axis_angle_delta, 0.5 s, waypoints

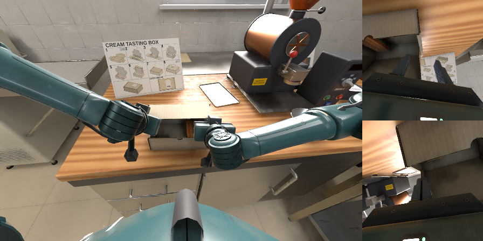R 466 -80 111, 90 2 -44, -1 100 4, 2. L 442 130 133, 73 7 -68, 15 95 26, 62. Base. Head 2 42. Camera 112 3 440, 74 2 -68, 3 -100 0

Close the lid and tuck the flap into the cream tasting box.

right position: 0.1 -0.1 -0.2; rotation: -0.69 0.52 -0.50 0.8; gripper: 0.0
left position: -0.1 1.2 1.8; rotation: 0.29 0.62 -0.72 22.0; gripper: 8.0
base: 0.0 0.0 0.0
